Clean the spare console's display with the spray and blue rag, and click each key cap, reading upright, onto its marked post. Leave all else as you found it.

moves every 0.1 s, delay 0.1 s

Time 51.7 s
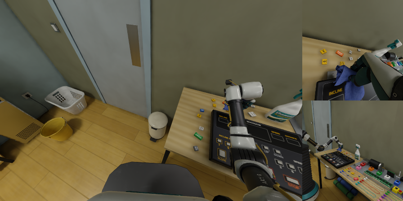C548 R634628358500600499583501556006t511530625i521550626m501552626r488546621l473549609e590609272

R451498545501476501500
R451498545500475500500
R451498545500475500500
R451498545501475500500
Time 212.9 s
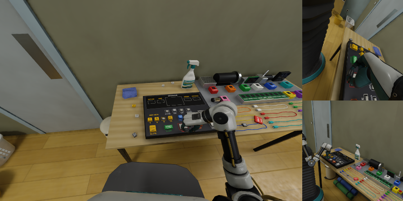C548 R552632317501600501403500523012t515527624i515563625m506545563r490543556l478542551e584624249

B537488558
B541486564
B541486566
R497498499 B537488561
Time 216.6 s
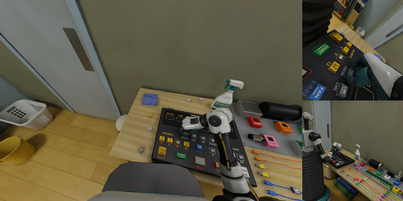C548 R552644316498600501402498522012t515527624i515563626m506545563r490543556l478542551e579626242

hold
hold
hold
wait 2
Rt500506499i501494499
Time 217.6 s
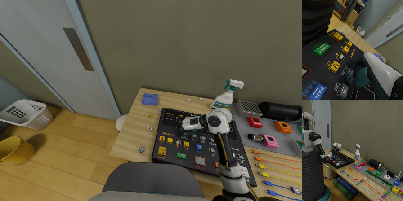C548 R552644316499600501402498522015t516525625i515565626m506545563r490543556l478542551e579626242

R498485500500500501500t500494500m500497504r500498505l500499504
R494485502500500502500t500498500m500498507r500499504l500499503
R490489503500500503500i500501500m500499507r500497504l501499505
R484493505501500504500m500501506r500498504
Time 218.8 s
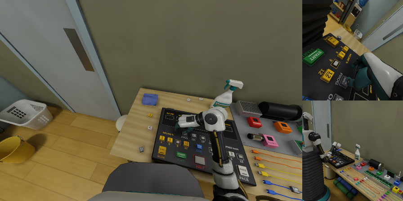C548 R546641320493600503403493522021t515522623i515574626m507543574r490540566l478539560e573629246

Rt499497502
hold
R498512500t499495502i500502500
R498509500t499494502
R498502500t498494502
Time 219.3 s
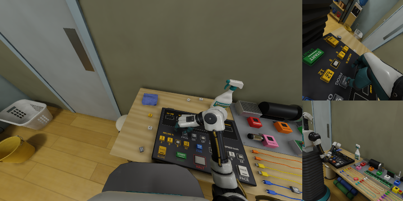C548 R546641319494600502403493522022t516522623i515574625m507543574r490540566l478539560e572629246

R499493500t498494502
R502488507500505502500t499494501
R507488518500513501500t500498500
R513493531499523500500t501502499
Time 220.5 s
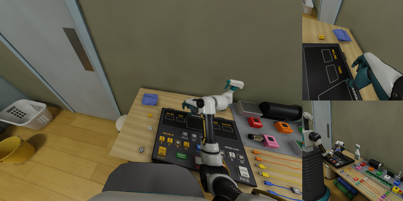C548 R562638355495600502461496592025t515519624i515575625m506543574r490540566l478539560e562626263

R522498552499539498500
R522498551498538498500
R521498550498537498500
R519500546499535498500
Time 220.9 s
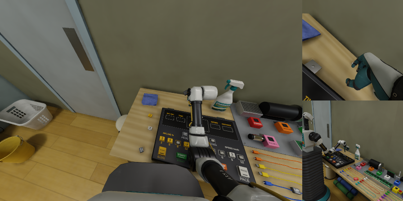C548 R571638375497600501512499599025t515519624i515575625m506543574r490540566l478539560e553619279

R516504540499531498500
R514508534499527498500
R510513526500520498500
R505522514500511499500
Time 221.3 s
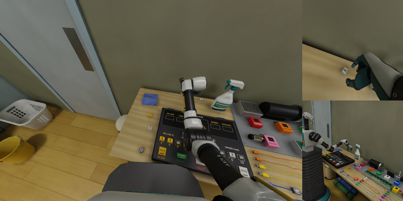C548 R580641393499600499556501583025t515519624i515575625m506543574r490540566l478539560e550603297

R500524504500505499500
R499517500
R498506499
R499501499
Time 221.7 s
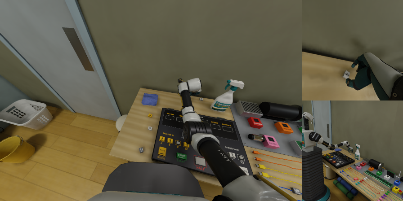C548 R581649396500600499562501579025t515519624i515575625m506543574r490540566l478539560e549602298

hold
hold
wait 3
R499498498
R499498497
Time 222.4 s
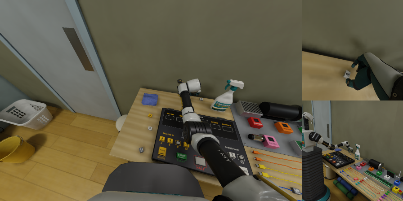C548 R581650396500600500562501579025t515519624i515575625m506543574r490540566l478539560e549602298

hold
hold
hold
R500506499501500500500t500504500i500496500
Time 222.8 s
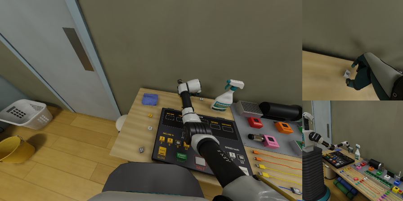C548 R581650395500600499562501579025t515519624i515575625m506543574r490540566l478539560e549603298

R500514499
R500517498t500504500i500496500
R499512499t500504500i500496500
R499506499t500504500i500496500
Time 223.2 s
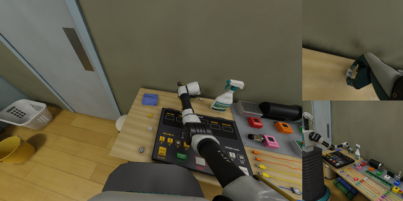C548 R581656395500600500562500579018t515523624i515570625m507543574r490540566l478539560e549603297

Rt500504500i500496500
Rt500504500i500496500
Rt500504500i500496500
Rt500504500i500495500
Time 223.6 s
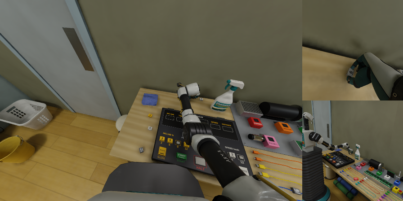C548 R581657395500600500562500579013t515527625i515566626m507543574r490540566l478539560e549603297

Rt500503499i500497499r500501499
Rt501507498i501493498m500500498r500501498l501500498
Rt501511497i502489497m500500497r500500497
R499495499m500500497r500500497l501500497
R499490499t500512497i501489497m500500497r500500497
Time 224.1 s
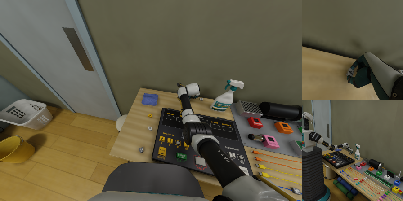C548 R581656395500600500562500579011t515528624i516565625m507543571r490540564l479539558e549603297

R499480499m500500497r500500497l501500497
R499470498500501500500t501512497m500500497r500500497
R500459493500505500500
R502454485500510500500m500500497r500500497l500500498
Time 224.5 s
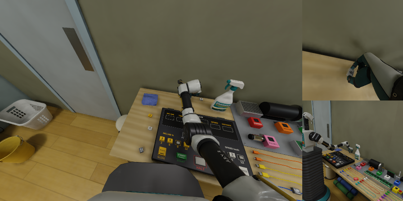C548 R581648395500600500563500578011t515528624i515564625m507544568r490540560l480539555e549603297

R505462473500519500500
R507474463500527500500m500500497r500501498l500501498
R508485457499531500500
R508489457499531500500
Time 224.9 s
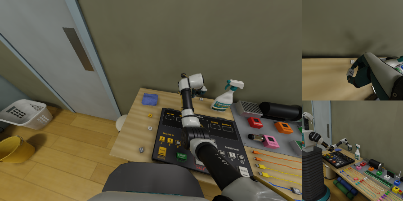C548 R584634382500600501585500553011t515528624i515564625m507544564r491541558l479540552e547608293

R506492463499527500500m500501499r499501499l500501499
R505493472499521499500
R502496484499512499500
Rm500501499r500501499l500501499
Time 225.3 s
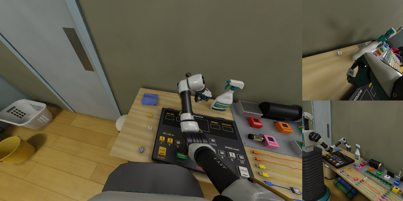C548 R586632371500600501596500528011t515528624i515564625m507544563r490541557l479541552e546611290

hold
hold
hold
B497500498
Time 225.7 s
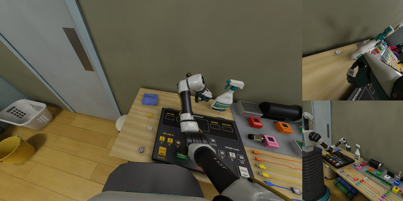C548 R586632371500600500597500526012t515528624i515564625m507545563r490542556l478542551e546611290

B487501493
B472503486
B459505479
B449506473
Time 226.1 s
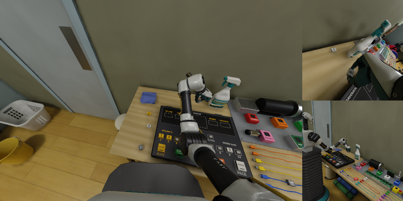C549 R586633369500600500597500526012t515528624i515564625m507545563r490542556l478542551e545611286

B442507469
B440507468
B442507470
B448506473
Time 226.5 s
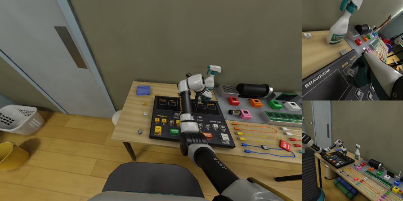C548 R586632371500600501597500526012t515528624i515564625m507545563r490542556l478542551e545611294

B457505477
B470503483
B484502491
hold
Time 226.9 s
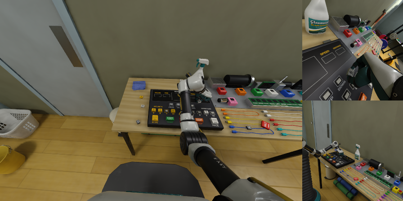C548 R586632372500600501597499526012t515528624i515564625m507545563r490542556l478542551e546611294

hold
hold
hold
R499496495
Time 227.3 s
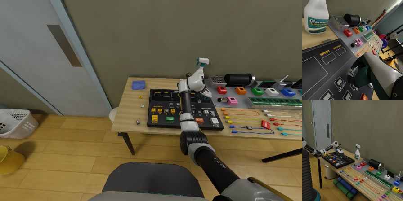C548 R586633371500600500597500526012t515528624i515564625m507545563r490542556l478542551e546611289

hold
hold
hold
hold
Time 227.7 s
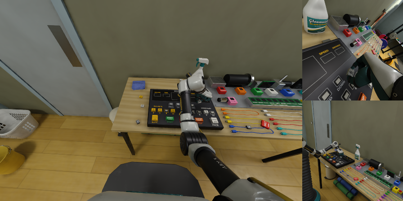C548 R586632371500600500597500526012t515528624i515564625m507545563r490542556l478542551e546611290

hold
R499498499
R499499494500503500500
R499502487500507500500
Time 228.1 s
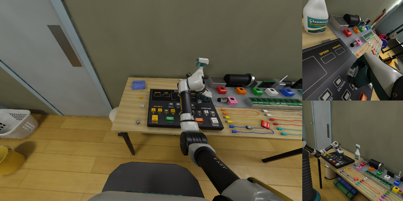C548 R586632371500600500597500526012t515528624i515564625m507545563r490542556l478542551e546611290

R499506480500513500500
R500509473500517500500
R500508472500518500500
R500507476499515500500
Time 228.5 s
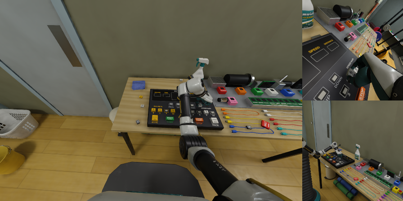C548 R586636361500600500600500505012t515528624i515564625m507545563r490542556l478542551e545615286

R500505484499510500500
R499503491500506500500
R499501496
R499499498500501500500
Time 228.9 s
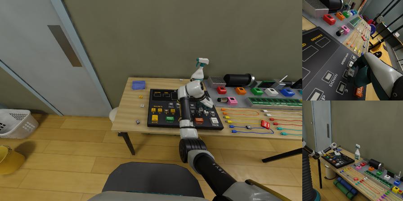C548 R587638357500600500600500495012t515528624i515564625m507545563r490542556l478542551e545616284

hold
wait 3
R499505499
R499512499501500499500
R499513498
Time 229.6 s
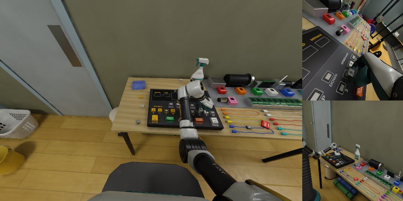C548 R587640357500600500600500494012t515528624i515564625m507545563r490542556l478542551e545617283

R499508499
R499504499
R499503499
hold
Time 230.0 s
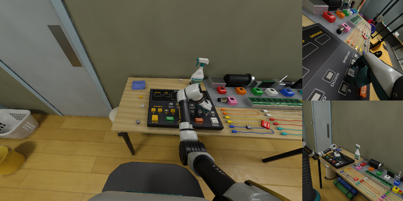C548 R587643357501600501600499494012t515528624i515564625m507545563r490542556l478542551e545617282

R499500499
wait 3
R499499499t501506499i501494499
R499498499t500499500i500499500
R499497499t500498500i500502500
R499496499t500496500i500504500
R499490499t500493500i500508500m500500502r500499502l500499501
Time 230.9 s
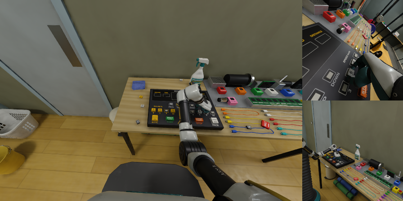C548 R587644357501600501600499494014t515526624i515566626m507545563r490542556l478542551e545618282

R500484499500500499500m500499506r500498506l501497503
R503484499500500498500t500497500r500500505l500499504
R508488498499500497500i500501500m499500506r500500503l500499503
R515493497499500495500m499500505r500500502l500501504
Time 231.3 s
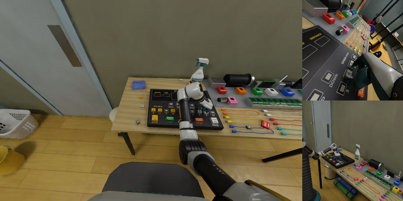C548 R587640357502600501600498494023t515520624i515573626m507544568r490541561l479540554e545617283

R519497496499500493500m500499505r500500502l501499504
R513505496r500500502l501499504
R505512497r500500502
R500516499r500500502
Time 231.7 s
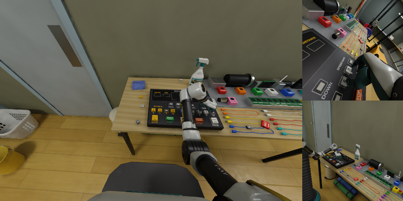C548 R594639355509600499599491494023t515521624i515574626m506543573r490541563l479539558e548617282

R499518499r500500502
R499519498
Rt502499501
hold
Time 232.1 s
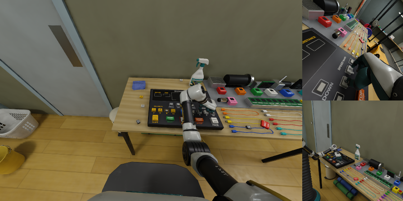C548 R595641357508600502600492494021t514522623i515574626m507543574r490541566l479539560e550618283

Rt502497502
R500518499
R500516499t502498502i500499500
R500512499t502498501
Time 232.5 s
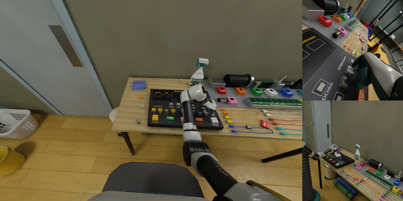C548 R595641357507600502600493494022t514522624i515574626m507543574r490541566l479539560e550618283

R500504499t502498501
R500493499
R506487497498496498500
R517486494499488498500
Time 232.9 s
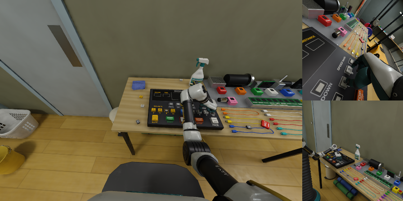C548 R594640355507600500600493495023t516520625i515573626m507543574r490541566l479539560e549617282

R532491488499480500500t500501500
R546496483499473501500t499501500
R555497482499468501500
R557498482499466501500
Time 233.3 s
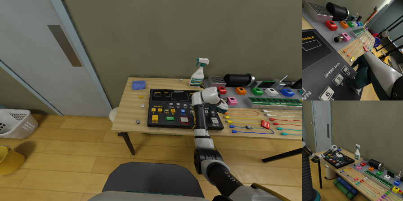C548 R609638351507600500597493524023t515520625i515573626m507543574r490541566l479539560e560621275

R555497483499466501500
R553497484499467502500
R553497484499467502500
R552498483499468502500
